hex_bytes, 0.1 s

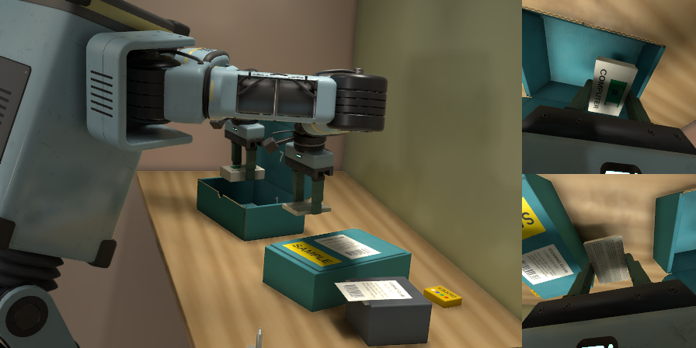R 131 525 1674, 5 100 3, -51 0 86, 56. L -7 535 1929, 4 100 2, -50 0 87, 55. Base. Camera 1444, 2 27 96, 100 -7 0

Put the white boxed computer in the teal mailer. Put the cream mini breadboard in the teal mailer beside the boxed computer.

80080080080080080083E804801867800800800858800800800
